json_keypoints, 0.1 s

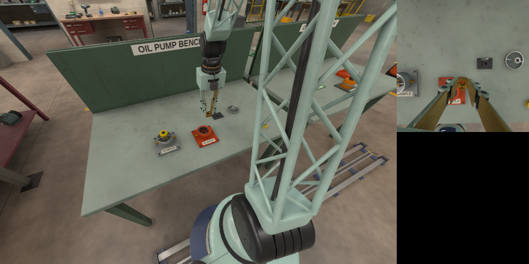R 580 -115 134, 1 -2 -100, -14 -99 1, 33. Base. Camera 51 179 636, 60 -26 -76, -40 -92 0
{"arm": {"points": [578.6, -113.1, 254.2, 584.0, -88.8, 133.9, 576.3, -141.2, 134.6]}, "base": [0.0, 0.0, 0.000]}

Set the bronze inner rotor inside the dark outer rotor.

{"arm": {"points": [539.6, -79.9, 243.3, 540.9, -57.3, 123.3, 538.7, -102.6, 123.3]}}
